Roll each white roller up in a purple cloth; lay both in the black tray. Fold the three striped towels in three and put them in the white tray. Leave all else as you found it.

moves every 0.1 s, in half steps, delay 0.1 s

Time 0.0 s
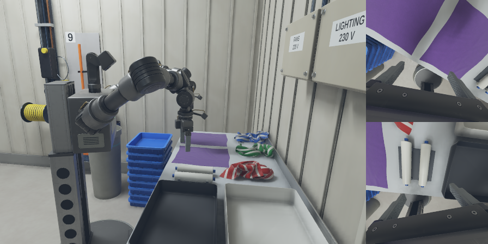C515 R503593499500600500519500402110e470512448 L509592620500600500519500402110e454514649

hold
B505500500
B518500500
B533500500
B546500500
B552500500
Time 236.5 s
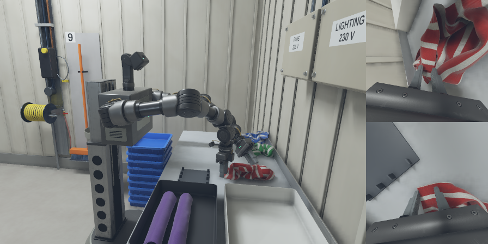C515 R553639519500600500553500585033e506542489 L596628529540557429472582550021e533566626

hold
hold
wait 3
R498504498500500500497 L500500498500500500497
hold
R500504500 L500500500
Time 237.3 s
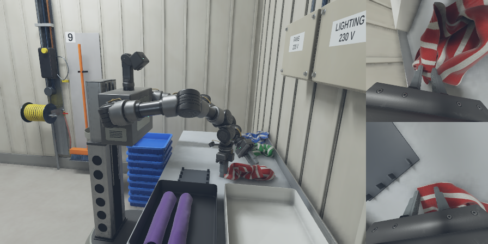C515 R553639519500600500553500585035e506542488 L596628528540557429472582550021e533567626

R500504500 L500500500
L500500498500500500497
L500500498
R498504500500500500497 L500500500500500500497
R500504500 L502500502
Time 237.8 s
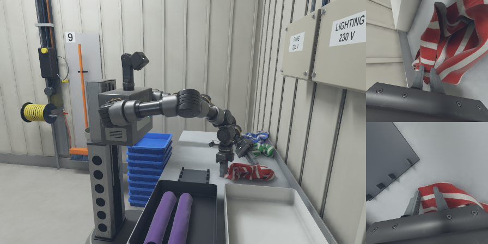C515 R553639519500600500553500585030e506542488 L596628528540557429472582550012e533567626

R500504500500500500497 L502500502500500500497
hold
R500504500500500500497 L500500500500500500497
hold
R500504500500500500497 L500500500500500500497
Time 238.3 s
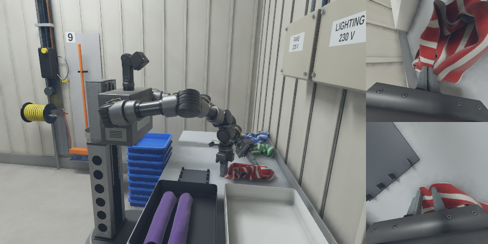C515 R553639519500600500553500585024e506542488 L596628528540557429472582550003e533567626

hold
R498504500500500500497
hold
R500504500500500502497
hold
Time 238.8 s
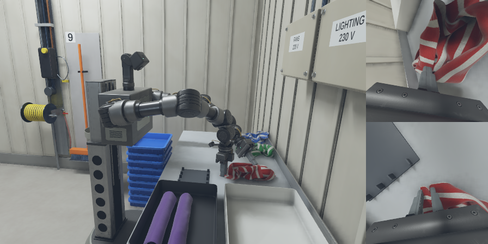C515 R553639519500600500553500584016e506542488 L596628528540557429472582550000e533566626

R500504502500500500497
hold
R498504500500500500497
hold
R500504500500500500497
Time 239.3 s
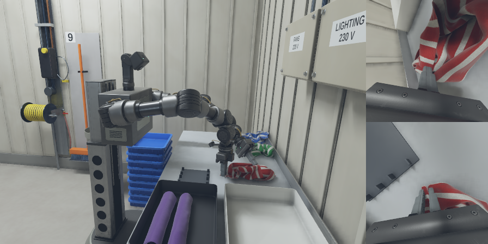C515 R553639519500600500554500584011e506542488 L596628528540557429472582550000e533566626

hold
R500504500500500500497
R498504498 L500500498
hold
hold
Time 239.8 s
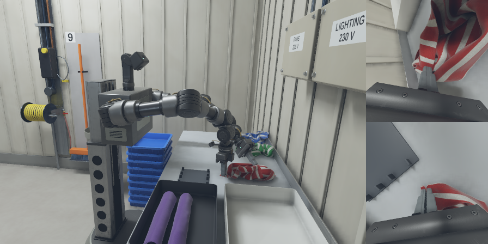C515 R553639519500600500554499584002e506542488 L596628528540557429472582550000e533566626

hold
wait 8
L498496504500500500530
L496492508
R500504500 L494486514
L493484516
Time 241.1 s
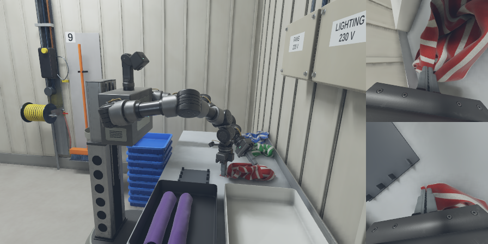C515 R553639519500600500554499584002e506542488 L595627529540557429472582550016e534565628

L491482518
L489482516
L491482518
L491482518
L491484518
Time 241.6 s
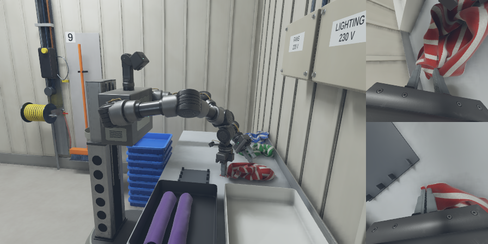C515 R553639519500600500554500584002e506542488 L593623533540557429472582550030e535561635

L491484516
L494484512
L496488510
L496494506
hold
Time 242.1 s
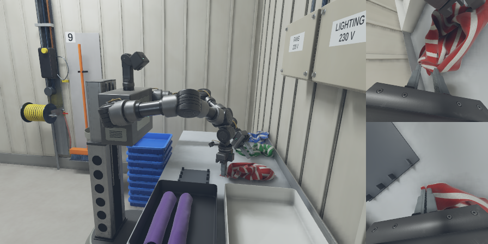C515 R553639519500600500554500584002e506542488 L591619537540557429472582550030e535558639

hold
hold
R500498500 L500496506500500502500
R498492502 L495488516498498506500
R498480502500498500500 L491478532498498510500e499476536
R498466504 L484468545498498512500e498470548
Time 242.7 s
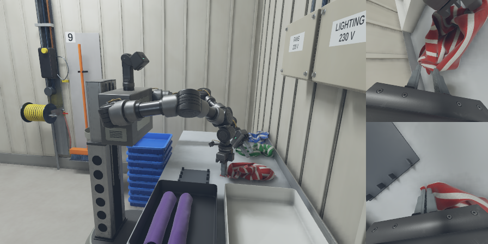C515 R553638519500600500554500584002e506541488 L590617539539558429469582549030e535556643

R498456504500498500500 L480460555495498516500e496466560
R496452504500496500500 L476460561495498520500
R498452504 L476460567495496522500
R500450506 L476460569495496522500
R498450508500498500500 L476466567495496522500
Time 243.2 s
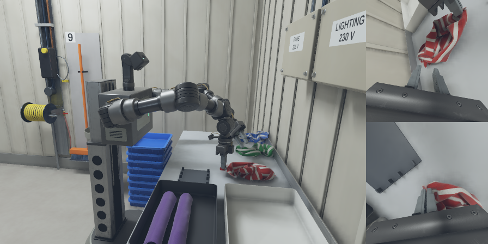C515 R552627520500600500551499586002e503533488 L585608554532560427455578545030e533548660

R498450510500496500500 L474472565495496522500
R497446516502496500500 L474478563495496522500
R497442518504496498500 L474482561495496522500e480488561
R495438522506496496500 L472486563493494524500e478490561
R495438522506496494500 L466488563493492526500
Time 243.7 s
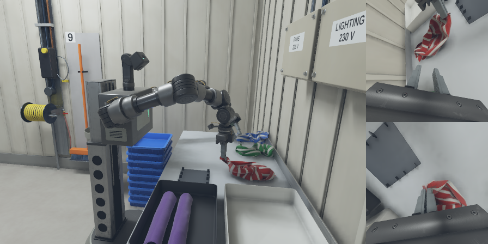C515 R552613524501600502549497587002e500524489 L578601571524562425440570539030e528545677

R495434526506496494500 L464488567491492530500
R495434528508496494500 L464486569491494530500
R495432530508496494500 L462488571489492532500
R495432530508496492500 L460486571489492532500
R493432532508496492500 L457488573489492534500
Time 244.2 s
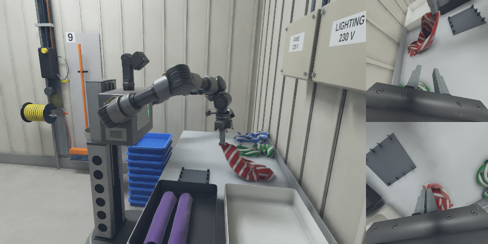C515 R551596531507599509545489588002e495515488 L568598588514560421421554528030e519547695

R493434532508496492500e476464501 L460488571491494534500
R495436532508496492500 L460490571491494534500
R495438530508496494500 L460490567491494532500
R493444530508496494500 L460492565491494532500e454508554
R493446528508496494500 L462492563493494532500
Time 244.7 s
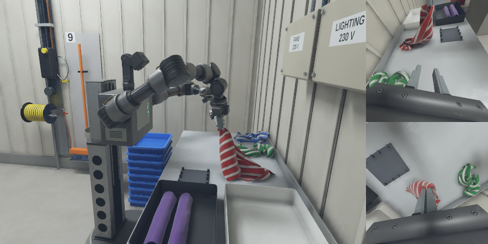C515 R549579539513598516541480589002e490508488 L558595606503555417407532518030e507551710

R493450528506496494500 L466492559493494530500
R491450526506496494500 L468494553493496526500
R489450530506496494500 L470496547495498524500
R489448530506496494500 L475494541495498522500
R489450532506496492500 L479494533495498518500
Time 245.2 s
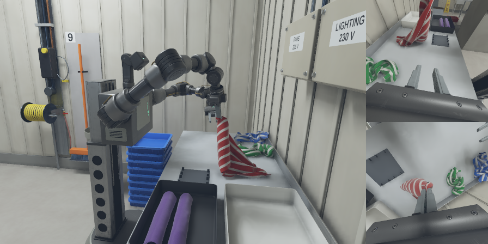C515 R547566546517596522537473589002e486502490 L549594620494550414401510513030e498553719

R487450532506496492500 L481498527498498514500
R487450532506496492500 L487498520498498510500
R487452532506496494500 L492498512498500506500
R487454532506494494500
R487458530506494494500
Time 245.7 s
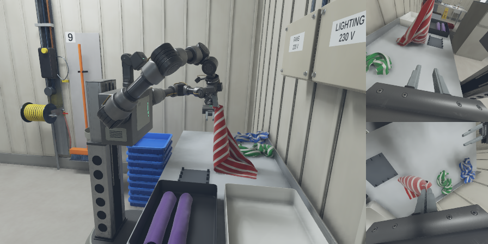C515 R543554554522593528532466588002e482497491 L546593625490547412401500511030e494554721

R487462526504496494500
R489466524504498494500
R489470520504498496500
R491474516504498496500e486486506
R494482512
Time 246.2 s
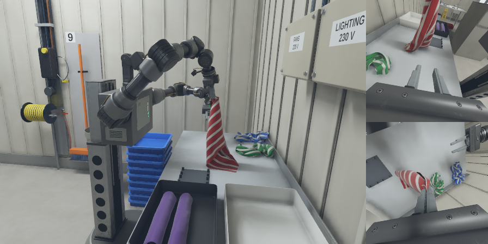C515 R541545560525591532527461588002e479494493 L546593625490547412401500511030e494554721

R496490508
hold
R500498500500498500500
hold
R500500498
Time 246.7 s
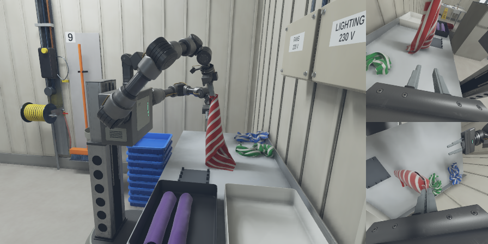C515 R540543562526591533526461588002e478493494 L546593625490547412401500511030e494555721

hold
R500500500
hold
hold
hold
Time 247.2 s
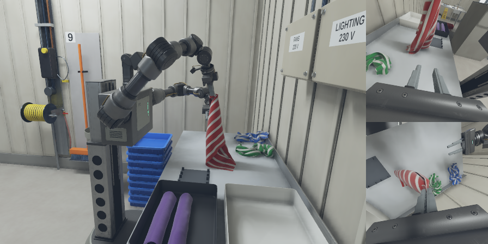C515 R540543562526591533526461588002e478493494 L546593625490547412401500511030e494555721

hold
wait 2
R492500502 L500502498504500500506
R482502501500502498500 L502502496510500500500
R470504503500504498500 L504504494512500498500
R458506505500506498500 L506504492512500496500
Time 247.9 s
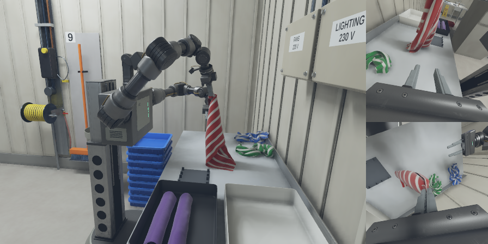C515 R537543562527591533527460588002e478493492 L546593625490551415401500511036e496553720

R446510508500506498500 L504506492514500496500
R438512510498506498500 L506506492516500499500
R432514510498508498500 L506506492516502499500
R426514511498508498500 L506508492518502497500
R426518511500508500500 L506508490518500497500e519470479
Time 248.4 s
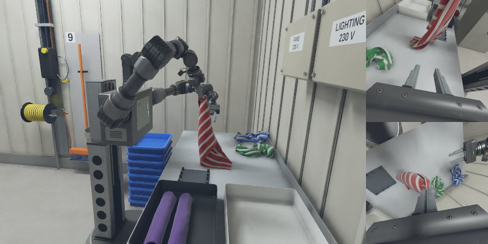C515 R521547565531590530532461586002e474492487 L548595623491562422401501512036e501549716

R428520512500508500500 L506508490520500497500
R434522510498510500500e484486501 L508508490520500497500
R440522508498510500500e484486507 L510508490520500497500
R448522508498508502500e490490508 L508508490520500497500
R458526509500508504500 L508508490522500497500
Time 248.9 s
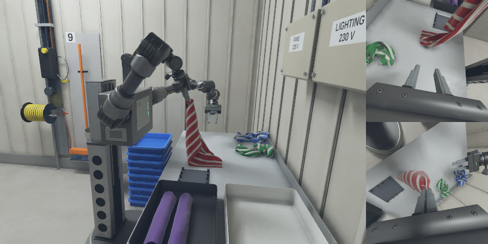C515 R505552567534590526539461584002e471489487 L550597621492575434401501512036e506541709

R468532505498508504500 L508510490522500497500
R476540501498508506500 L510510488522502497500
R480550501498508508500 L510510488522502497500
R480560501496508510500 L508510488522500497500
R482570501496508510500 L508510490522500497500
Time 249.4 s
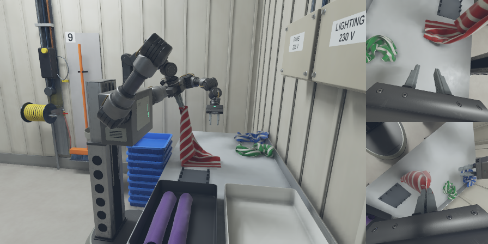C515 R498564568531593522547465581002e475491491 L552600618494586450401501513036e513535699

R482576501496508510500 L508510490524500497500
R484580499496510512500e537524531 L508508490522500497500
R488580498494510512500 L508508488522500497500
R490578498494510512500 L508508490522500497500
R494574496496512512500 L508510488522502497500
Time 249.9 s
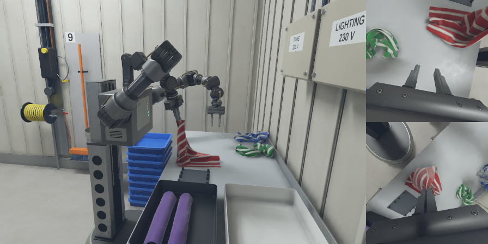C515 R494584568523596515556474579002e485497499 L555602615496595468401501514036e518528686

R496574494496514514500 L508510490520502497500
R498574494494514514500 L508508490518500497500
R498578496493516516500 L508506492518500497500
R498580496493518516500 L506506490518500497500
R500580494493518516500e539554525 L506508492518500499500
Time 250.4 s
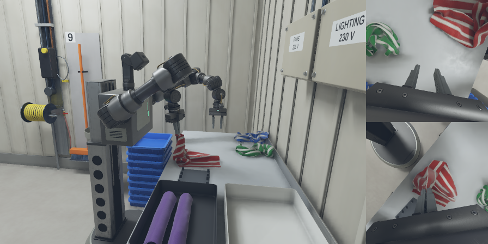C515 R494603567512599507569487571002e496511506 L557605613498599484401501515036e522524673

R500576492493518516500 L506508492516500499500
R498568494494516514500 L506506494514500498500
R498558496494514512500 L504506492514500498500
R498542496496512508500 L504504494512500498500
R500528496498508506500 L504504494510500498500
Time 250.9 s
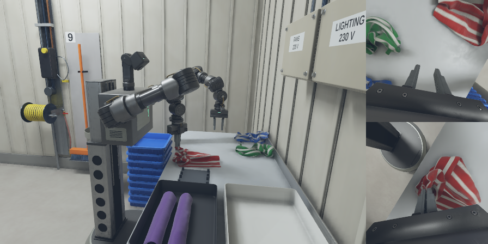C515 R494620565501600501579499561002e504523511 L558606611499600497401500514036e524522663

R498514498 L502502496506500498500
R500504500
hold
hold
hold
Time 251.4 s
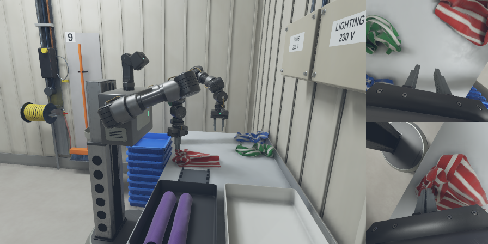C515 R494622565500600500580500560002e505525511 L559607611500600500401500514036e525522660

R500500500500502500534
hold
hold
hold
hold
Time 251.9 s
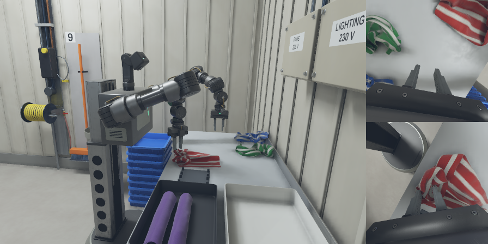C515 R494622565500600500581500559036e505525511 L559607611500600500401500514036e525522660

hold
hold
hold
hold
hold
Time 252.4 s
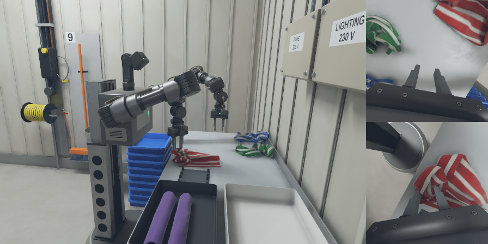C515 R494622565500600500581500559036e505525511 L559607611500600500401500514036e525522660

R500496494
R502490486500504500500
R507482474500512500500
R511472460500518500500
R514464446500522500500
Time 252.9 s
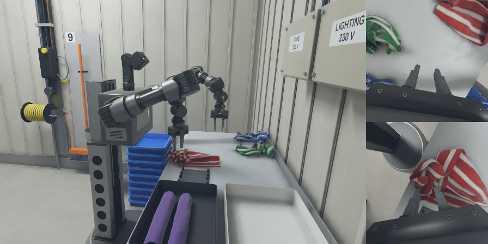C515 R495618560500600500585500553036e503522505 L559607611500600500401500514036e525522660

R516458439500526500500
R518454435500528500500e463464427
R518452431498530500500
R518454435498528500500
R516460441500526500500
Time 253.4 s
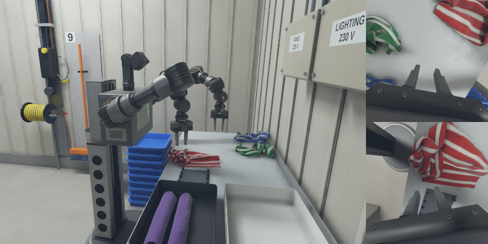C515 R500607544500600500595500531036e494515486 L559607611500600500401500514036e525522660

R514468452500520500500
R509478466500514500500
R505488480498508500500
hold
hold
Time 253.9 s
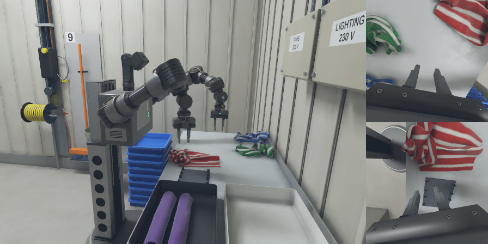C515 R502602536500600500598500520036e489512478 L559607611500600500401500514036e525522660

hold
hold
R506500500500502500500
R516502503
R528506507500502500500
R540510511500504500500
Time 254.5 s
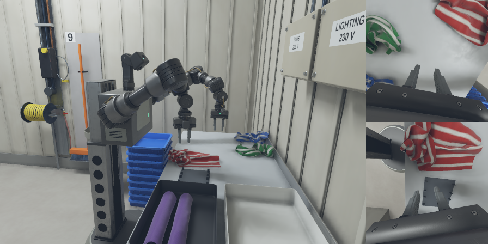C515 R504602536500600500598500519036e490513480 L559607611500600500401500514036e525522660

R552514514500506500500
R560516514500506500500
R566518514500506500500
R568520514500508498500e523516533
R570520514500508498500e523516535
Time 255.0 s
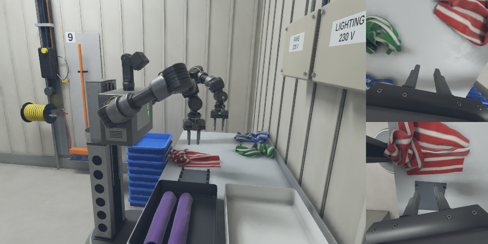C515 R518606540499600500599501514036e496518487 L559607611500600500401500514036e525522660

R567522516500508498500e523518537
R564524514500508500500
R560524514500506498500
R550522510500506498500
R542522509
